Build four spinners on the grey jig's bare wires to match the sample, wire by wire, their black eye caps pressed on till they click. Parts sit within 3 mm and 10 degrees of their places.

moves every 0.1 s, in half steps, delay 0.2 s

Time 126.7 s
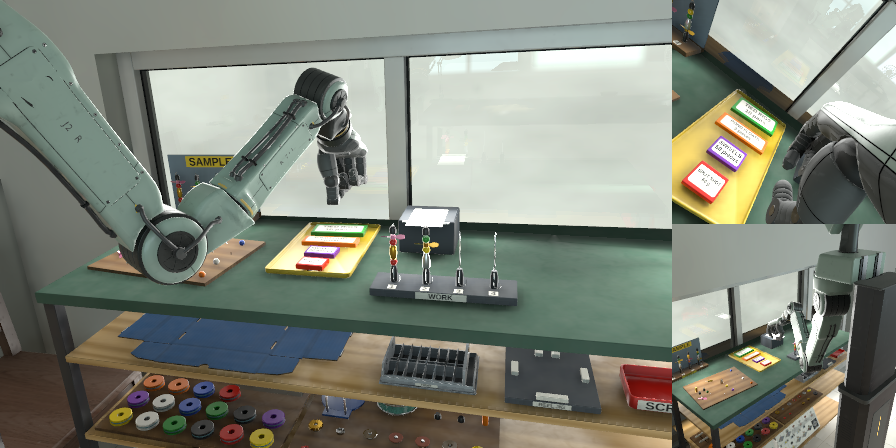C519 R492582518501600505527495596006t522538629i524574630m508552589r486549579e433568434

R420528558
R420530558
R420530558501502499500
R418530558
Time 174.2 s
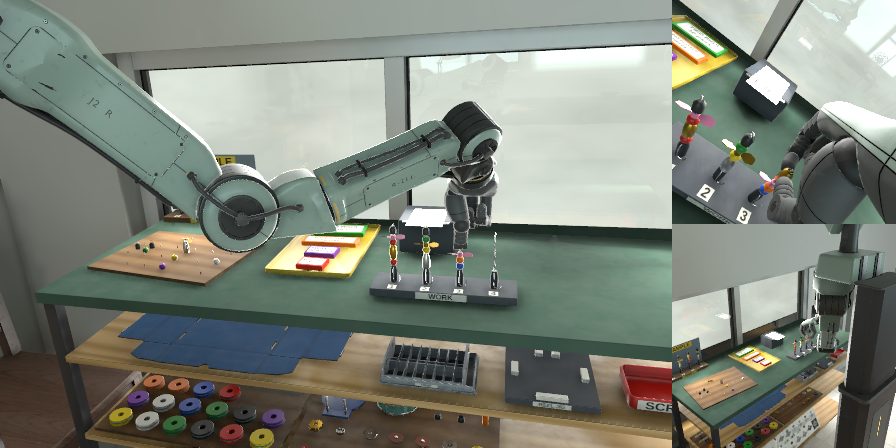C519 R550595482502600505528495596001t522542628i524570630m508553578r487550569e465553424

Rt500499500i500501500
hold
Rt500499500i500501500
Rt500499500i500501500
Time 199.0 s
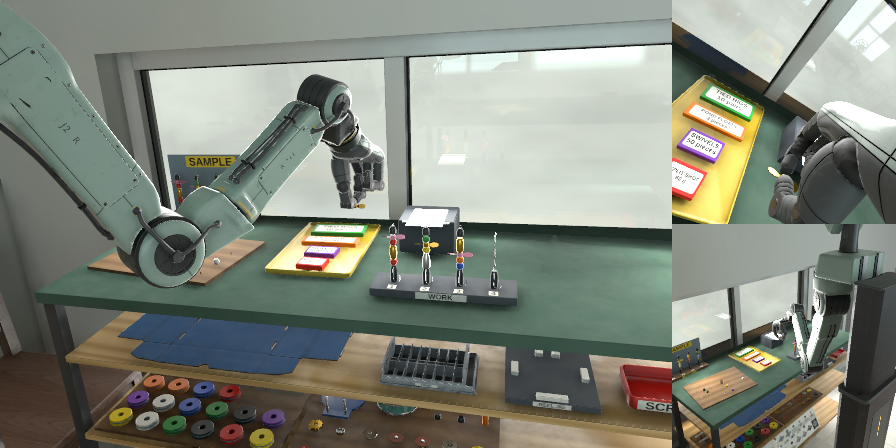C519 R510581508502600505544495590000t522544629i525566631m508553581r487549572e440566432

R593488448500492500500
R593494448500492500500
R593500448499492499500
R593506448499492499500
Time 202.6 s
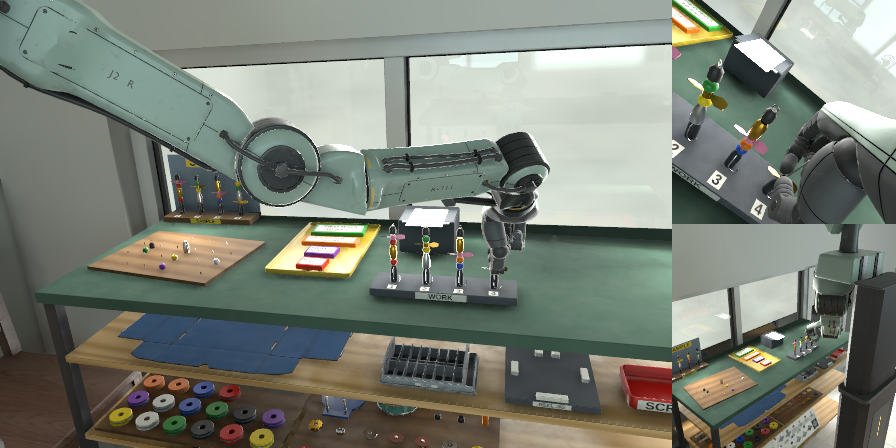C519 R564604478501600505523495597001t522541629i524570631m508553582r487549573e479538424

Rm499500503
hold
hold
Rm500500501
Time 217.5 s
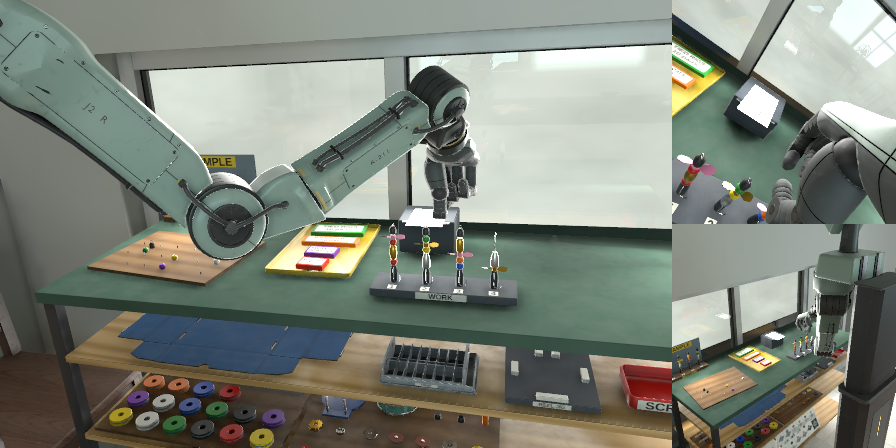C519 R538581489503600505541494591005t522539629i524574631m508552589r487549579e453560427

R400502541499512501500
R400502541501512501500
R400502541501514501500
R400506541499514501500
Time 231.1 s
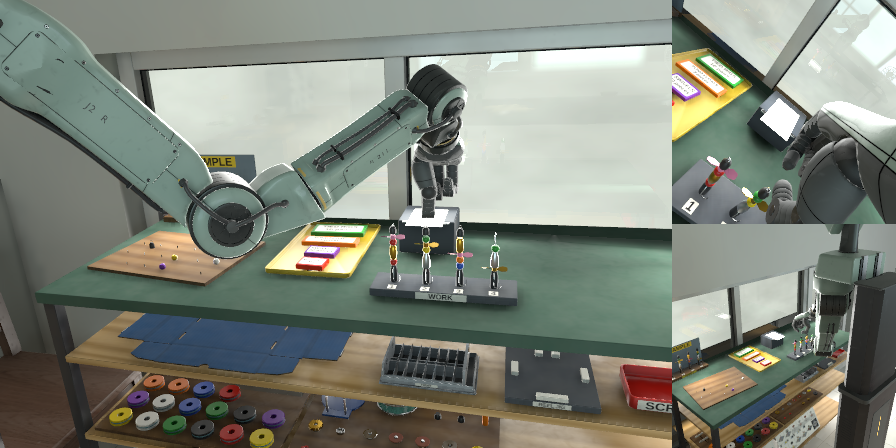C519 R532581491501600505520495598005t522538629i524574630m508552589r487548580e455559427

R402506537501492501500
R403510536500492503500
R405512537500492503500
R405514537501492501500
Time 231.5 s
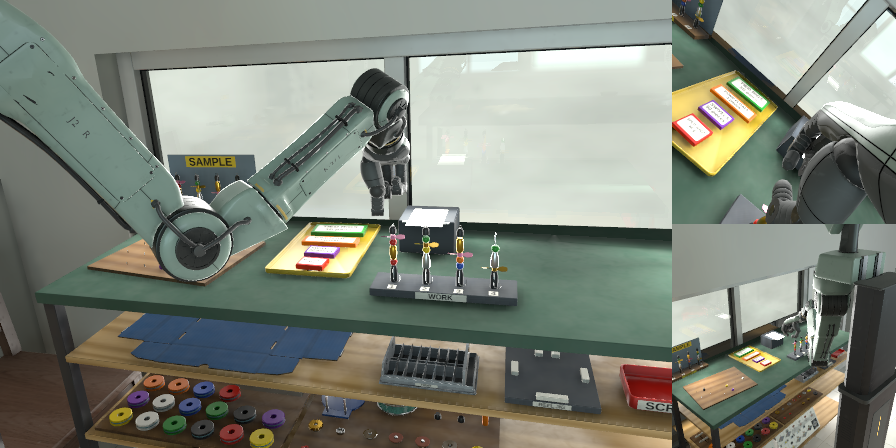C519 R510581499501600506514494599005t522538629i524574630m508552589r487548580e442566428

R405516537500492500500
R406518536499492501500
R405520535500492503500
R405520535501492501500
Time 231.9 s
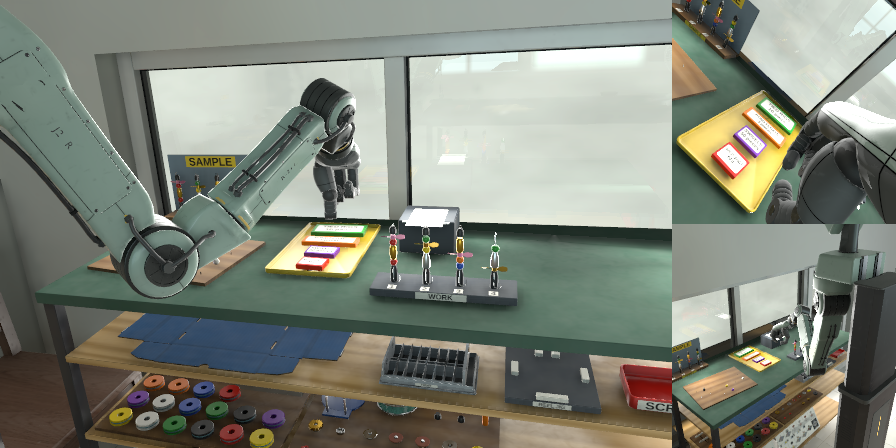C519 R486585508501600505508495600005t522538629i524574630m508552589r487548580e429571428

R406518536501492501500
R406516536501492501500
R406518536500492500500
R405518537501492501500
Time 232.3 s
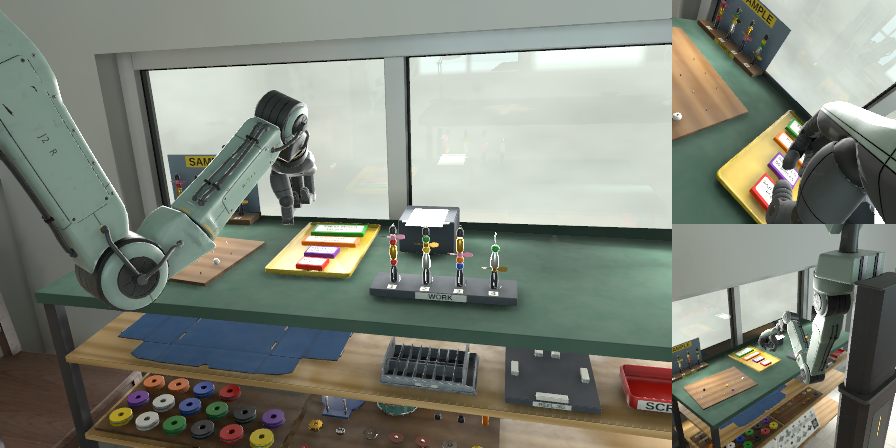C519 R464589516500600505502495600005t522538629i524574630m508552589r487548580e419574426

R403520536501492501500
R405520535501494501500
R406516536501494501500
R406518536501492501500
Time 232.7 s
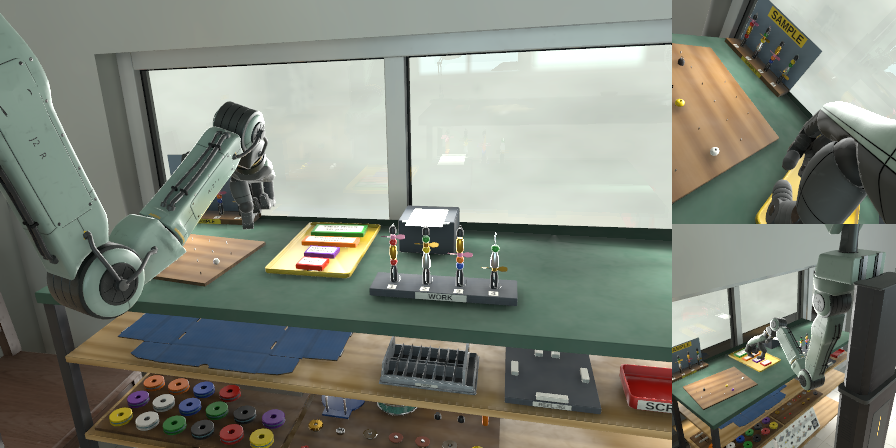C519 R445593523500600505497495600005t522538629i524574630m508552589r487548580e411575424

R406518536501492501500
R406518536501492501500
R407520535503492500500
R412522533503494500500
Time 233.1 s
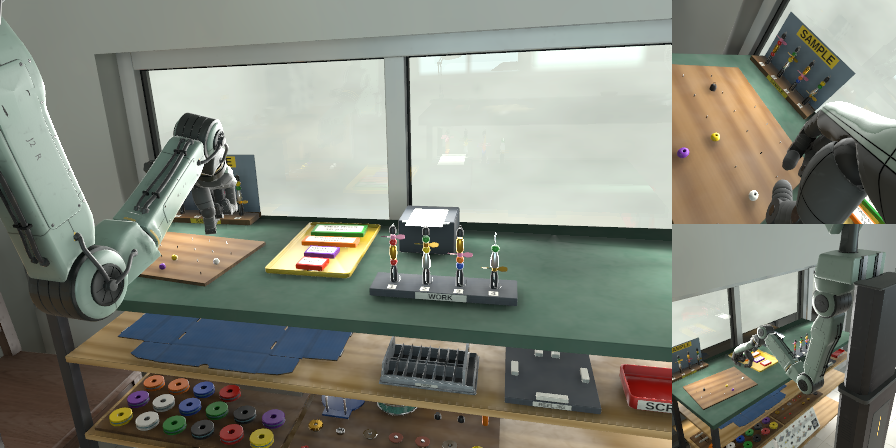C519 R424597532499600505491495599005t522538629i524574630m508552589r487548580e407576424

R422526530501494501500
R448528520
R477530510
R493520504
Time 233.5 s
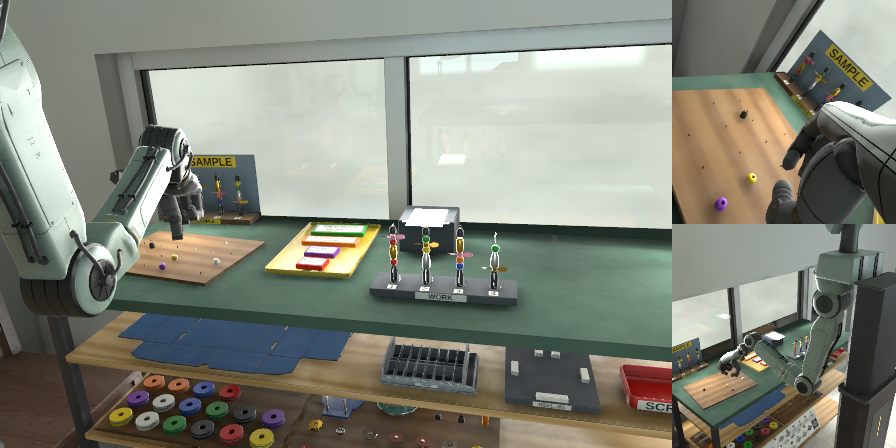C519 R406603538499600505486495599005t522538629i524574630m508552589r487548580e403575426

hold
hold
R499522499500500500500
R496542498
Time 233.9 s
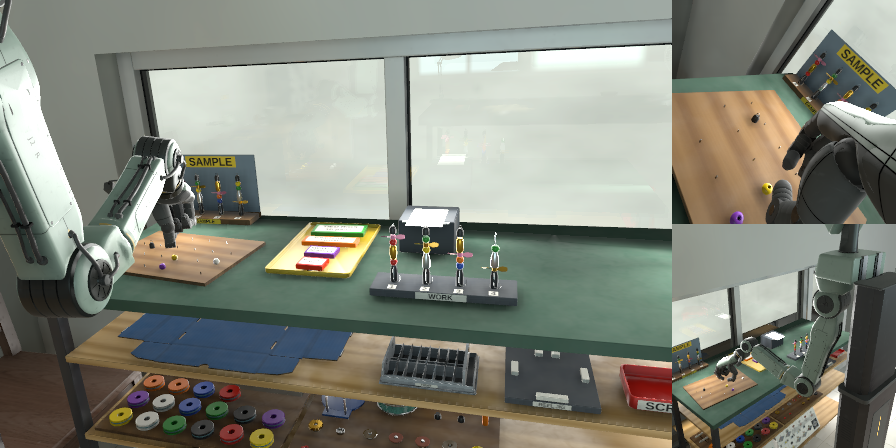C519 R404606539499600506486494599005t522538629i524574630m508552589r487548580e403576425

R497538497
R499526499
R500516500
R500508500
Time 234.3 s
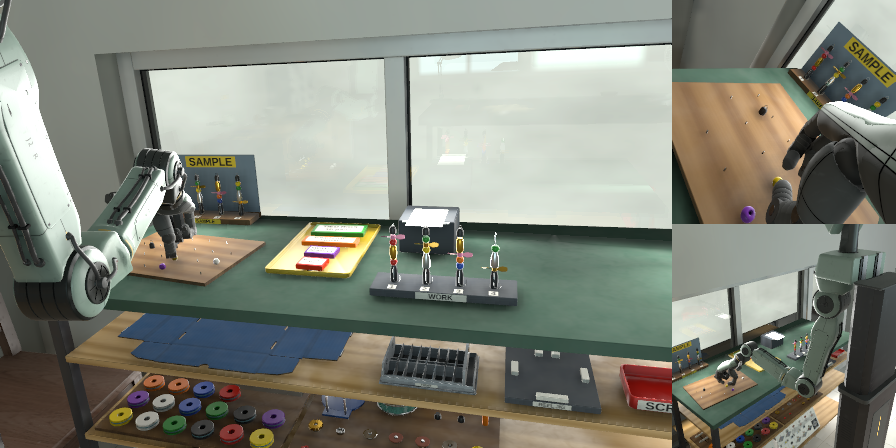C519 R403613539499600505486494599005t522538629i524574630m508552589r487548580e403576423

hold
R500500500
Rt500501500i500499500
Rt500505500i500495501
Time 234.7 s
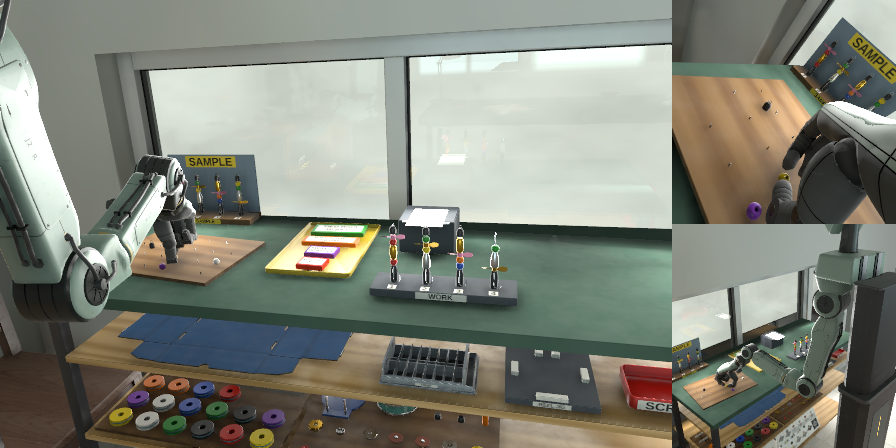C519 R403615539499600506486494599005t522538629i524574630m508552589r487548580e403576423

hold
Rt500504500i501495500
Rt500503500i501494500
Rt500499499i500498499
Rt501501498i501497498m500500498r500500498
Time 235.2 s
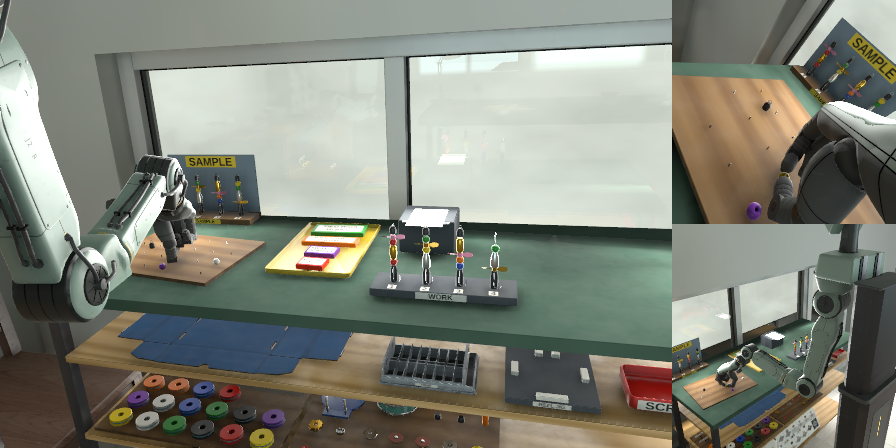C519 R403615539499600506486494599000t522542630i524569632m508552589r487548580e403576423

Rt501502497m500500496r500500496
Rt501505498i501497498
Ri500497499m500500496r500500496
Rt500504499m500500496r500500497
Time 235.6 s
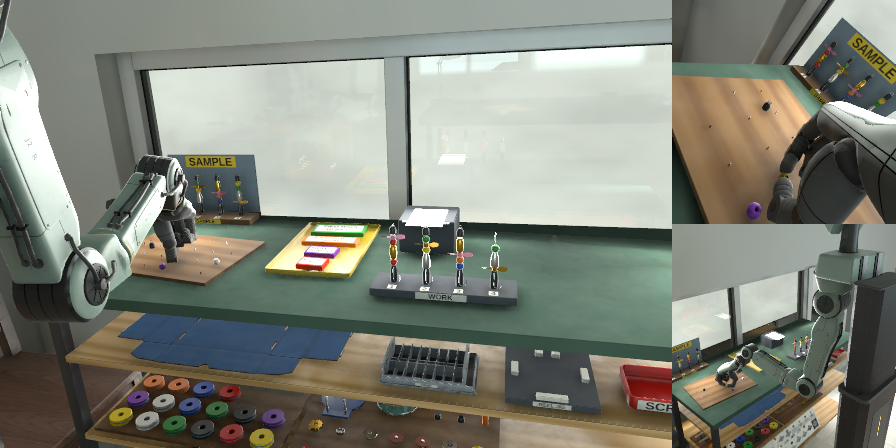C519 R403615539499600506486494599000t522541628i525568631m508552586r487548576e403576423

Rm500500496r500501497
hold
R500498500
R500482500m500501499r500501498
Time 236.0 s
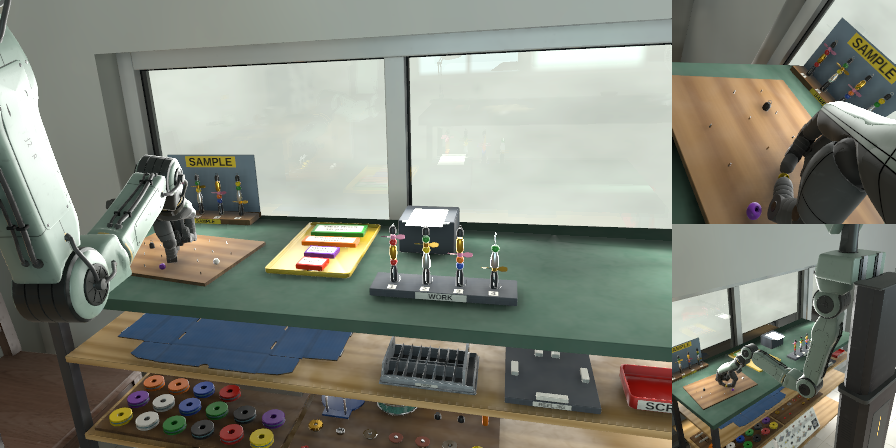C519 R403615539499600506486494599000t522542629i525568631m508552581r487549573e403576423

R503462500
R512446495
R526438490499502499500
R554446479499504499500
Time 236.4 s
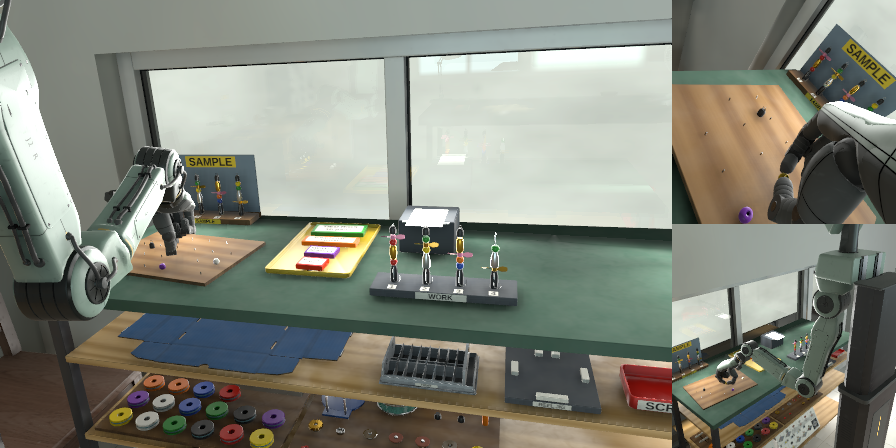C519 R404607539499600506486494599000t522542629i524568631m508553580r487550571e403576424

R580458469499506501500
R594472464499508501500
R600480464499508499500
R600484464499508499500
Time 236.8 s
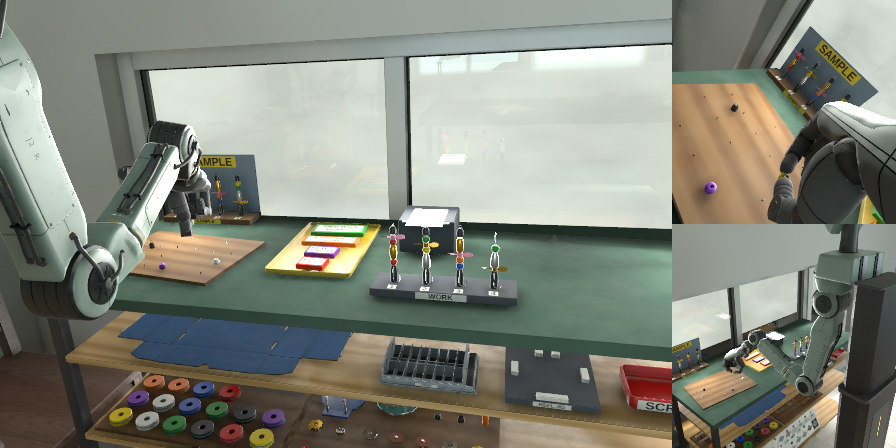C519 R420597533499600506491494599000t522542629i524568631m508553580r487550571e406576424

R598484463499508499500
R600484461499508499500
R601482463500508500500
R600482464499508501500
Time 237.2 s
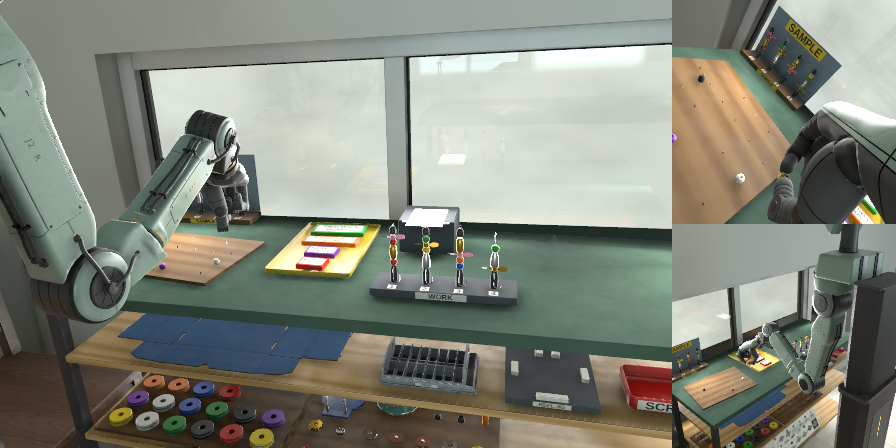C519 R442594524500600506497494600000t522542629i524568631m508553580r487550571e411576423

R598484463497508500500
R598484463499508499500
R598484463499508499500
R598484463499508499500
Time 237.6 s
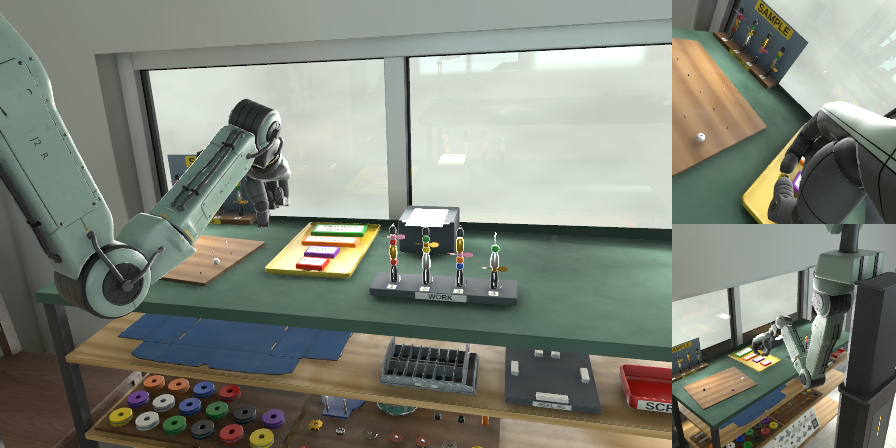C519 R465590516499600506503494600000t522542629i524568631m508553580r487550571e419574425

R598482463499508499500
R598482463499508499500
R600484464499508499500
R598482463499508499500
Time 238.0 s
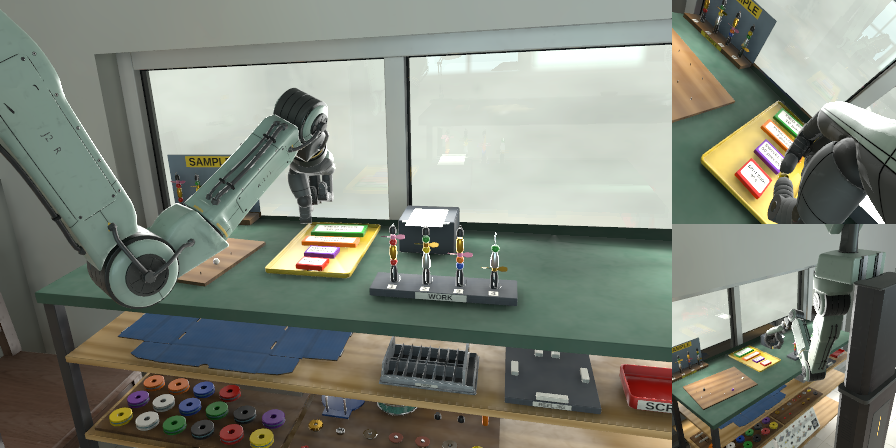C519 R487586507500600506509494599000t522542629i524568631m508553580r487550571e429571427

R598482463499508499500
R598482463499508499500
R598482463499508499500
R598484463500508497500
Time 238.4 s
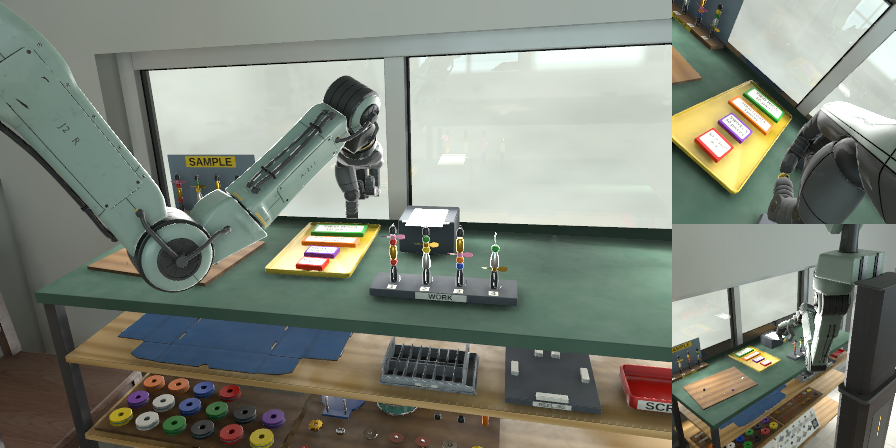C519 R509582499500600505515495599000t522542629i524568631m508553580r487550571e443566428

R598486463501508499500
R598490463500508500500
R600496461499508499500
R600502462500508497500t502504498
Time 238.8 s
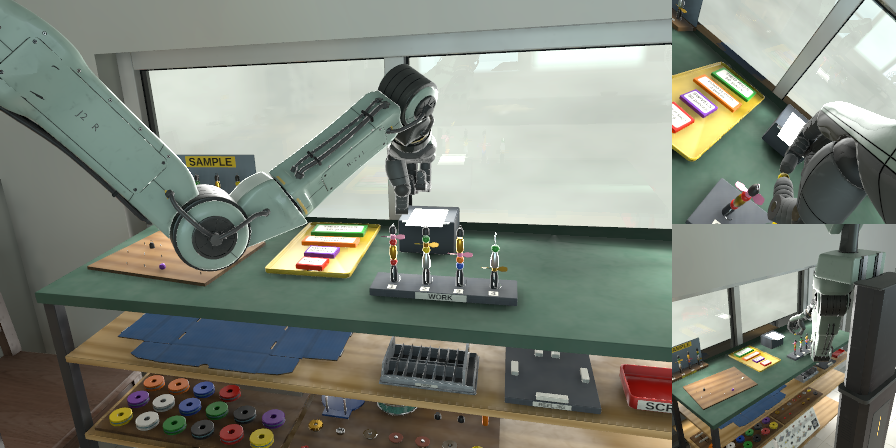C519 R532579491500600506520494598000t522542629i524568631m508553580r487550571e457558427

R598504463500508497500
R595506466499508499500
R587508468500506497500
R566510475500504497500
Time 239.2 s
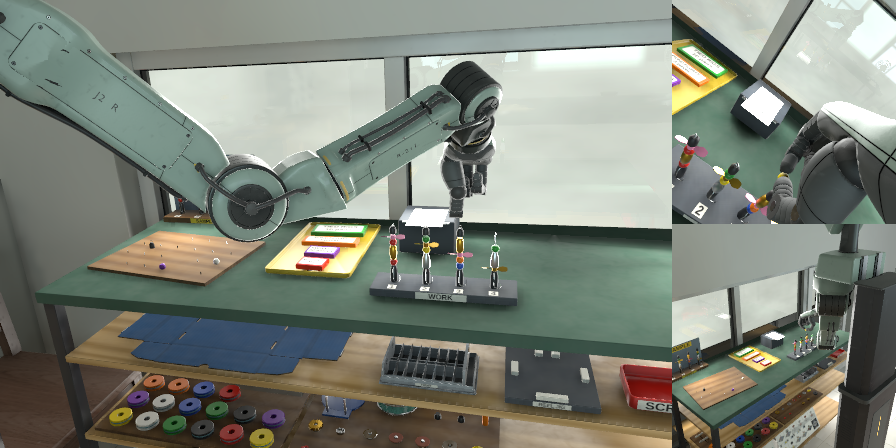C519 R556580481500600505526495596000t523542629i524568631m508553580r487550571e471547425

R542510484
R520506493
hold
hold
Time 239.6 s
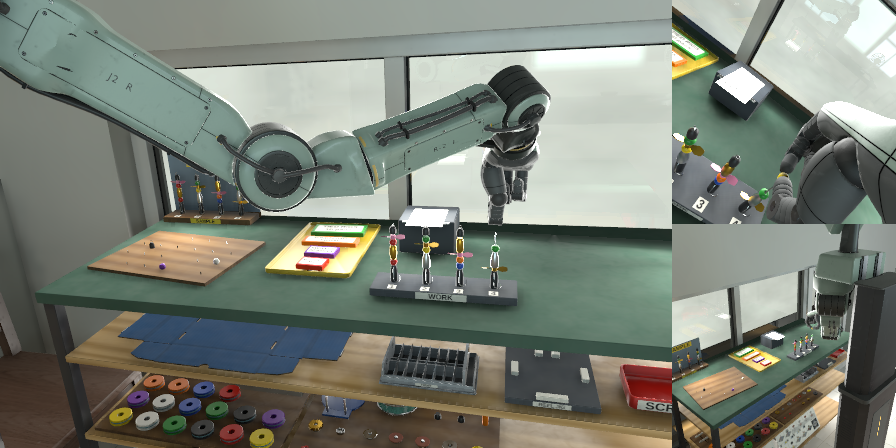C519 R565582478501600505527495596000t523542629i524568631m508553580r487550571e478539424

hold
hold
hold
R500512500
R499522501
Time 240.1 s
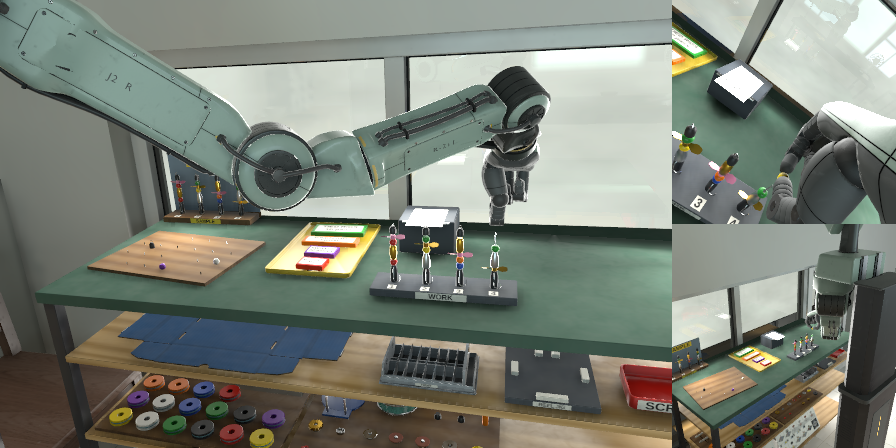C519 R564582478501600505527495596000t523542629i524568631m508553580r487550571e478540424

R499520501
R501514501
R500512500
R500512500
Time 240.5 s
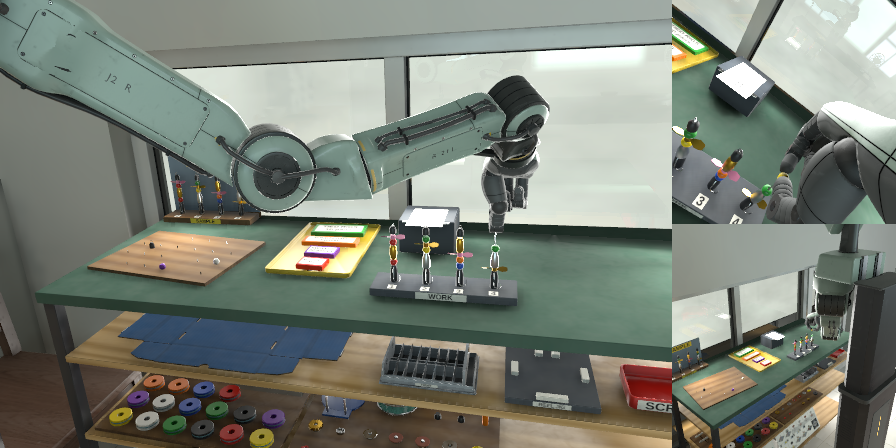C519 R564586478501600505527495596000t523542629i524568631m508553580r487550571e477540424

R500522500
R500528500
R499520501
R500510500t500503499i500497499
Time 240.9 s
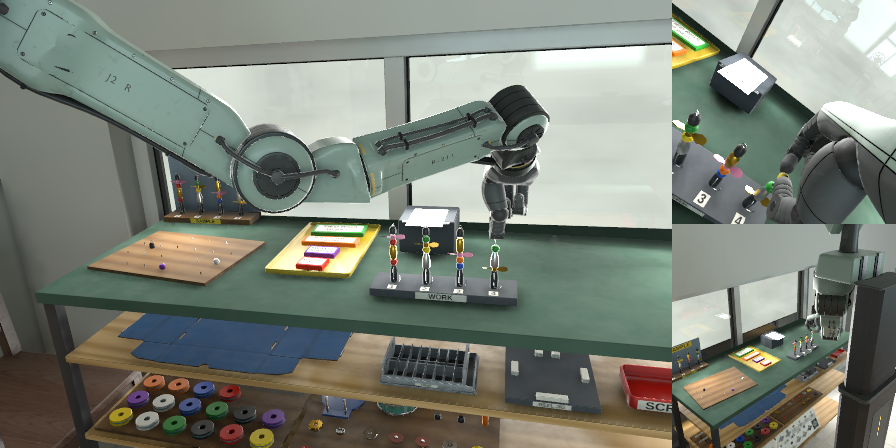C519 R564590478501600505527495596000t523542629i524568631m508553580r487550571e477540424

Rt500501500i500499500
Rt500499500i500501500
hold
Rt500499500i500502500
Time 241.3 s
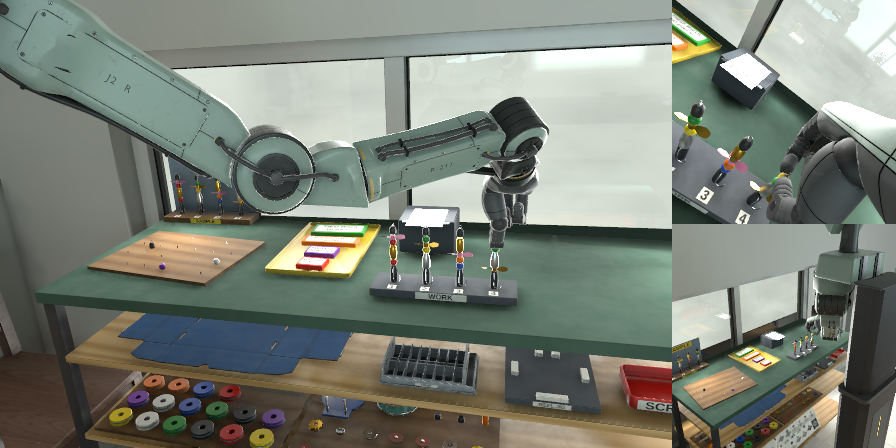C519 R565592478501600505527495596000t523541629i524568632m508553580r487550571e477540424

Rt500498500i500504500m500500502r500499502
Rt499496500i499505500m500499505r500499505
Rt499498499i499504499m500500506r500499506
Rt500499500m500500506r500499506
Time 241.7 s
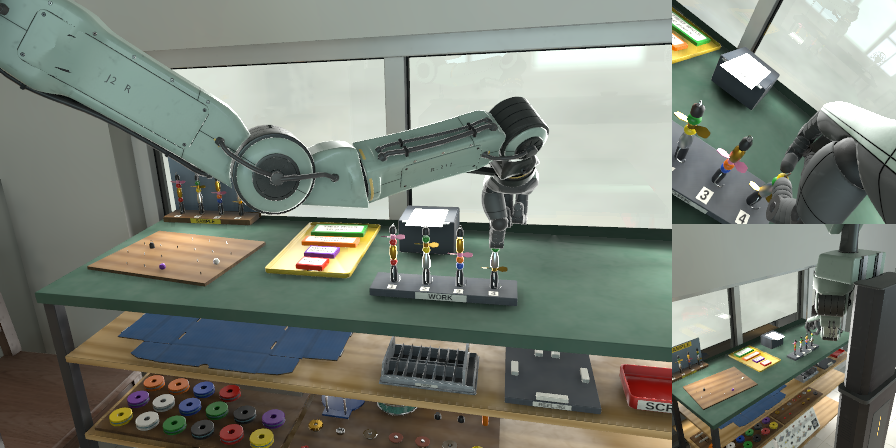C519 R565592478501600505527495596003t523540629i524571631m508553581r487550572e477541424

Rm500499504
Rm500500502
Rm500500502r500500501
hold
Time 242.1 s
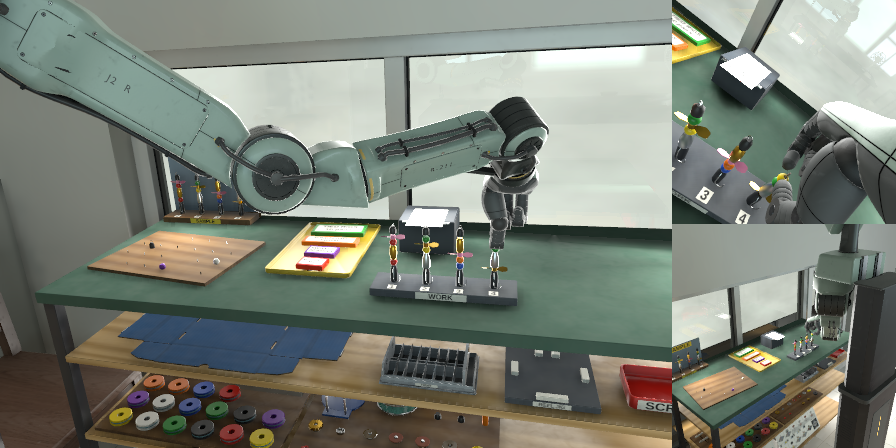C519 R565592478501600505527495596006t523538629i524574631m508552589r487548579e477541424

hold
R499480501
R496462501
R484452506
R465454515
R439470528
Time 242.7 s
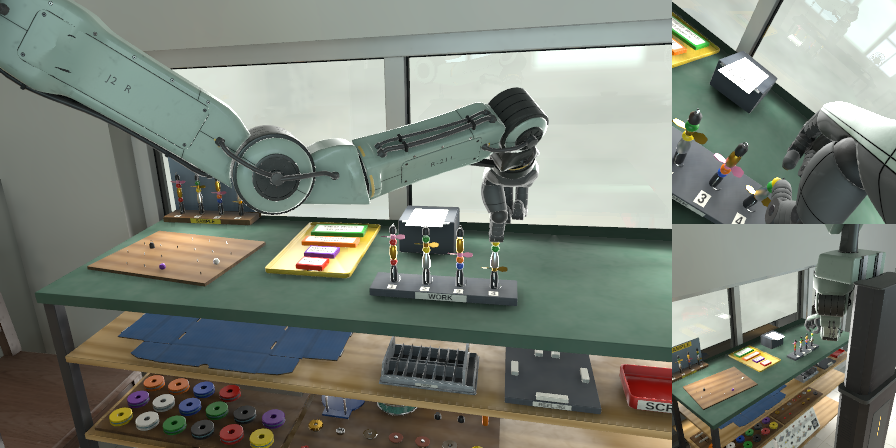C519 R564587478501600505527494596006t523538629i524574631m508552590r487548579e476542424

R417486539
R406496544
R403500544
R400502544
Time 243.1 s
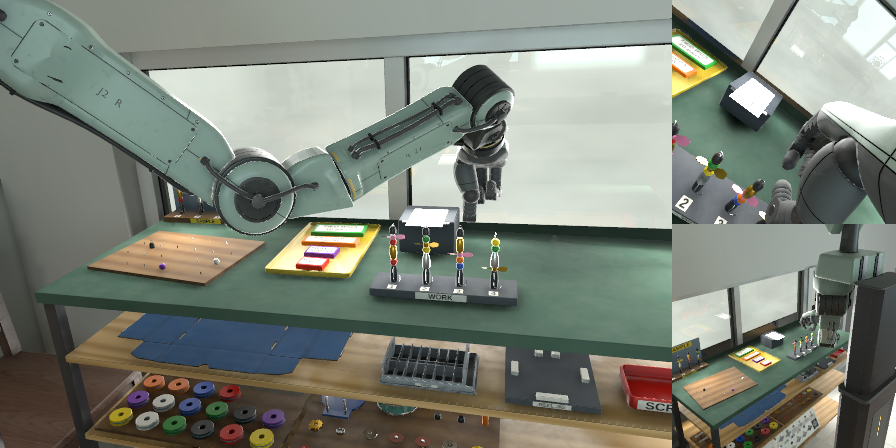C519 R549581485502600505528494596006t523538629i524574631m508552590r487548579e464552426

R400502544
R401500546
R401500546
R401502546
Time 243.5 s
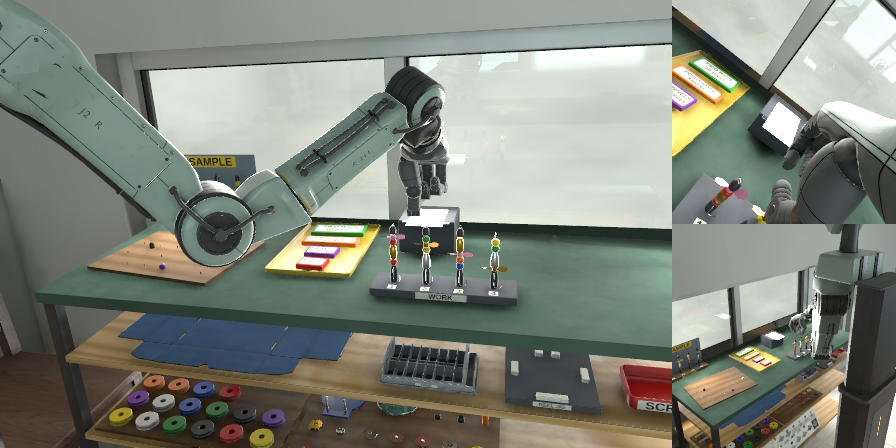C519 R527581495502600505528494596006t523538629i524574631m508552590r487548579e450562429

R401504546
R401506546
R403510544
R404514546
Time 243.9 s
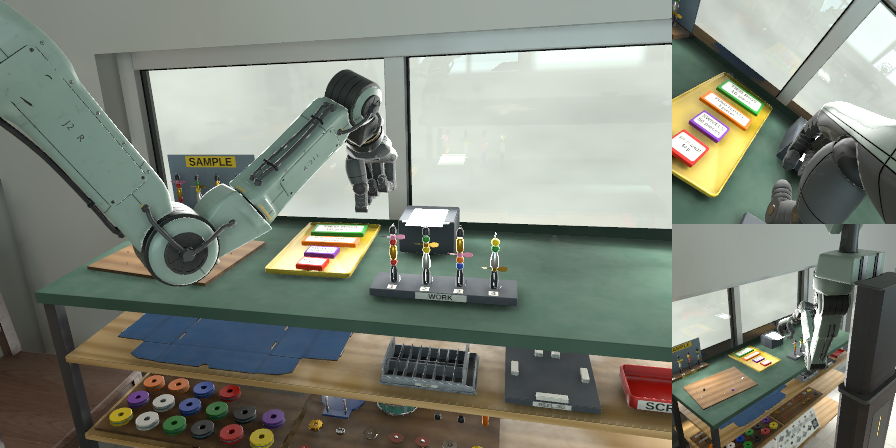C519 R505581505502600505528494596006t523538629i524574631m508552590r487548579e436568430

R404514546
R403514544
R403516544
R403518544
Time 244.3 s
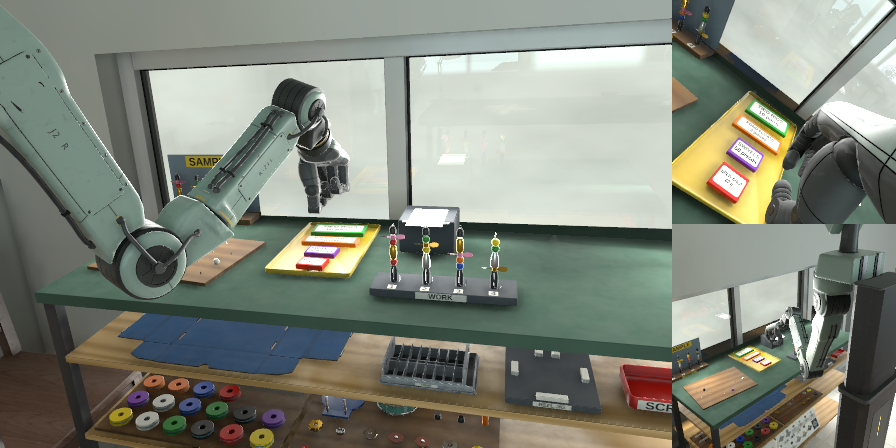C519 R483584516502600505528495596006t523538629i524574631m508552590r487548579e424572429

R404518543500500500500
R404516543
R403516544
R403518544
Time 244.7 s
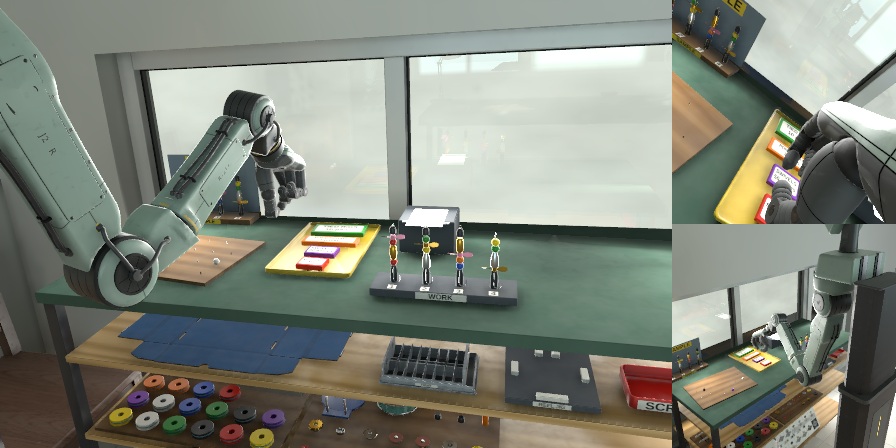C519 R461588525502600505528495596006t523538629i524574631m508552590r487548579e415574429

R403518544
R403516544
R404516543
R404516543
